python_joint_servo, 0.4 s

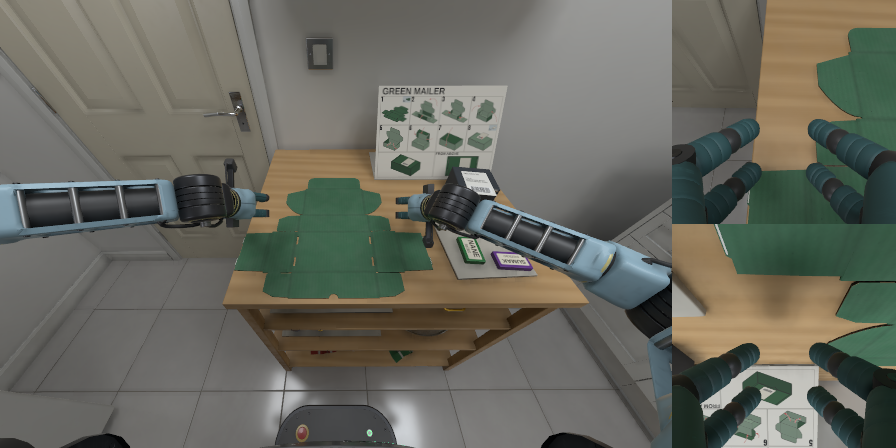R joints 65 55 -74 113 -145 66 153, 594 -214 69, 73 0 -69, 0 100 -1, 34, tips 19 -25 130, 19 26 130, -19 26 130, -19 -26 130. L joints 117 56 -125 121 -129 57 -9, 562 216 106, 70 1 -72, 1 -100 -1, 33, tips 19 24 130, 19 -25 130, -19 -25 130, -19 25 130. Torso joints 663. Base. Head 0 47. Camera 133 -1 502, 68 0 -73, 0 -100 0
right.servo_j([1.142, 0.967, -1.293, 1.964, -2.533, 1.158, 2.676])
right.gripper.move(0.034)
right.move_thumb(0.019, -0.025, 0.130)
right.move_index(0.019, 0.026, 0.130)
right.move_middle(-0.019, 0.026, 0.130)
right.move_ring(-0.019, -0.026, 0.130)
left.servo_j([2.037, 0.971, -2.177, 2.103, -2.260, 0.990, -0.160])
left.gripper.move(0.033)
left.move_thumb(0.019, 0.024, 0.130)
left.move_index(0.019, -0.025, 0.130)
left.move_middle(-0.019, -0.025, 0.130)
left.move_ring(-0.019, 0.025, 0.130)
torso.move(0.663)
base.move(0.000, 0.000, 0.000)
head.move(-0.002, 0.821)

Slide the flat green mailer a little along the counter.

right.servo_j([1.141, 0.970, -1.292, 1.968, -2.534, 1.157, 2.677])
right.gripper.move(0.040)
right.move_thumb(0.019, -0.028, 0.130)
right.move_index(0.019, 0.028, 0.131)
right.move_middle(-0.019, 0.028, 0.131)
right.move_ring(-0.019, -0.029, 0.131)
left.servo_j([1.904, 0.873, -2.183, 1.963, -2.400, 0.897, -0.072])
left.gripper.move(0.040)
left.move_thumb(0.019, 0.028, 0.130)
left.move_index(0.019, -0.028, 0.131)
left.move_middle(-0.019, -0.028, 0.131)
left.move_ring(-0.019, 0.028, 0.131)
head.move(0.001, 0.820)
